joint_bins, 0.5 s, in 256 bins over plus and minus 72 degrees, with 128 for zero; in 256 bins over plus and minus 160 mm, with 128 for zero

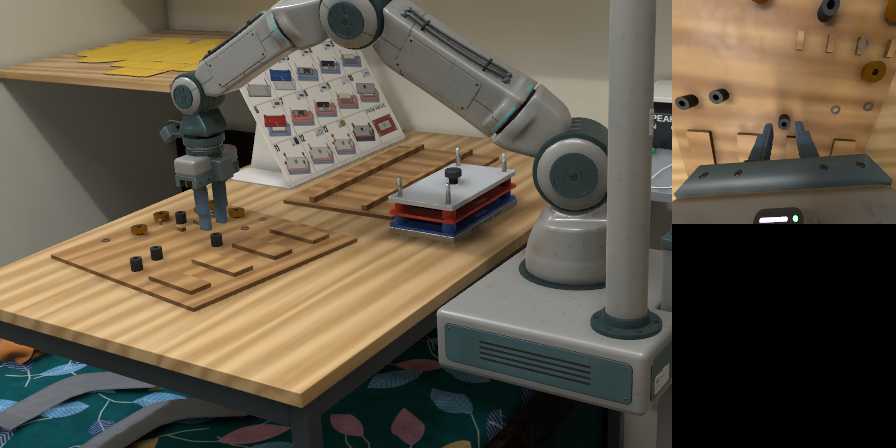R joints -21 48 -17 74 14 61 1, 672 118 895, 0 0 -100, 3 -100 0, 30. Torso joints 481. Base. Camera -539 1342 1461, 58 -75 -33, -80 -59 -7

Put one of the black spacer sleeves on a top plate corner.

127 132 126 130 132 123 126 70 128 128 128 128
